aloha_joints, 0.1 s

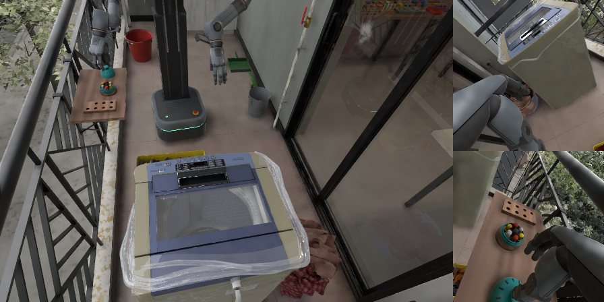R joints -30 22 4 123 5 -64 33, 377 -427 912, -3 2 -100, 87 -49 -4, 57, tips 17 8 124, 27 82 125, 6 80 124, -13 40 66. L joints 53 49 -79 97 26 -57 81, 620 116 946, 0 0 -100, -100 0 0, 96, tips 17 13 122, 29 -106 123, 6 -107 125, -18 -107 121. Torso joints 796. Base. Camera 1742 -236 1770, -58 25 -77, 29 95 9
[0.919, 0.856, -1.382, 1.702, 0.455, -0.993, 1.413, 1.00, 0.017, 0.013, 0.122, 0.029, -0.106, 0.123, 0.006, -0.107, 0.125, -0.018, -0.107, 0.121, -0.517, 0.384, 0.073, 2.149, 0.093, -1.115, 0.583, 0.59, 0.017, 0.008, 0.124, 0.027, 0.082, 0.125, 0.006, 0.080, 0.124, -0.013, 0.040, 0.066, 0.796, 0.000, 0.000, 0.000]

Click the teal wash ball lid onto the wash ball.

[0.919, 0.858, -1.381, 1.704, 0.456, -0.995, 1.413, 1.00, 0.017, 0.013, 0.122, 0.029, -0.106, 0.123, 0.006, -0.107, 0.125, -0.018, -0.107, 0.121, -0.610, 0.371, 0.070, 2.188, 0.070, -1.036, 0.588, 0.48, 0.017, 0.013, 0.124, 0.027, 0.079, 0.125, 0.006, 0.077, 0.124, -0.013, 0.040, 0.066, 0.795, 0.000, 0.000, 0.000]
